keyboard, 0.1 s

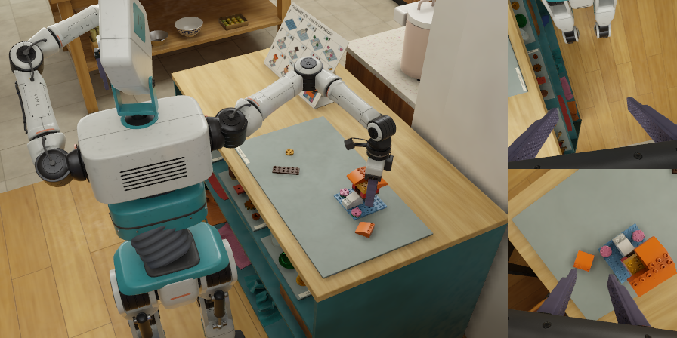R 322 1219 1234, 0 100 1, 30 0 95, 57. L -441 994 1559, 0 100 0, -95 0 -32, 128. Base. Camera 2165, -2 67 75, 100 3 0

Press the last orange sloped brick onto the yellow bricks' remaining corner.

R> d1 f16 s8 e3
